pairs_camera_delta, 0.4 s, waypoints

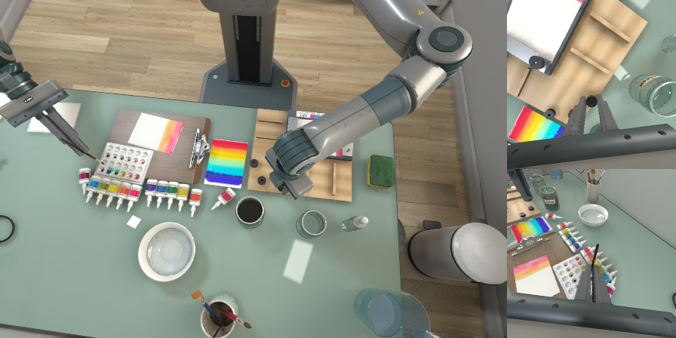R -451 -51 686, 43 74 52, -78 59 -19, 5. L 84 49 751, 1 31 95, 55 79 -27, 24. Base. Camera 770, -1 -32 -95

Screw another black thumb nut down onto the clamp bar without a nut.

R: position x=+0 y=+0 z=+0 grip=-5 | L: position x=+54 y=-59 z=-21 rotation rx=-0.5 ry=-12.2 rz=-36.7 grip=-6 | base forward=+0 left=+0 turn_left=+0.0
